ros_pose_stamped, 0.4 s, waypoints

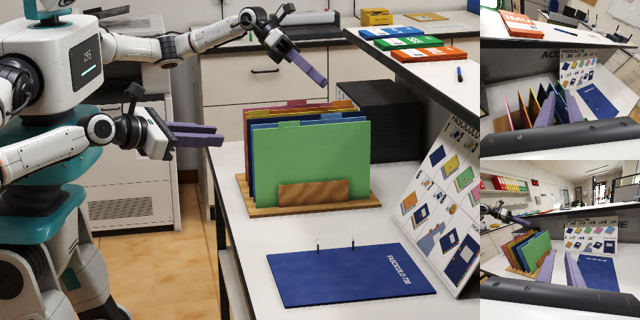R 461 -176 306, 74 62 -24, 56 -78 -29, 24. L 661 290 309, 71 -42 -56, -20 -88 42, 24. Base. Camera 746 -1694 786, -14 93 -33, 99 14 -4
right_pose: {position: {x: 0.4610, y: -0.1763, z: 0.3062}, orientation: {x: -0.773, y: -0.154, z: -0.539, w: 0.297}}
right_gripper: {position: 0.0242}
left_pose: {position: {x: 0.6612, y: 0.2896, z: 0.3089}, orientation: {x: 0.883, y: -0.001, z: 0.404, w: 0.240}}
left_gripper: {position: 0.0244}
base: {forward: 0.0000, left: 0.0000, turn_left: 0.000}

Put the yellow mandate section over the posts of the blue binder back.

right_pose: {position: {x: 0.4741, y: -0.0613, z: 0.3528}, orientation: {x: -0.854, y: -0.215, z: -0.438, w: 0.182}}
left_pose: {position: {x: 0.6939, y: 0.3170, z: 0.2783}, orientation: {x: 0.913, y: 0.085, z: 0.398, w: 0.033}}
base: {forward: -0.0001, left: 0.0000, turn_left: 0.000}
